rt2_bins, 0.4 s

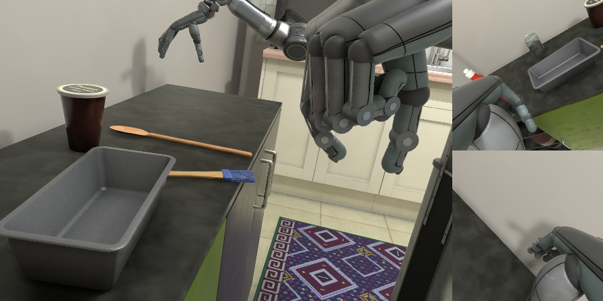R 688 -495 151, 0 0 -100, 100 0 0, 114, tips 18 -13 147, 25 124 148, 5 125 149, -15 125 145, -33 123 122. L 452 547 208, 0 0 -100, -100 0 0, 32, tips 24 -3 148, 25 -57 142, 6 -48 76, -12 -45 70, -25 -45 65. Camera 574 866 317, -6 -94 -35, -99 2 11

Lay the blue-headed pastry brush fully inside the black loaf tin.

0 128 128 128 128 128 128 0 128 128 128 128 128 128 128 128 128 128 128 128 128 128 128 133 116 128 130 128 125 192 128 128 128 128 131 127 128 128 128 128 128 128 128 128 128
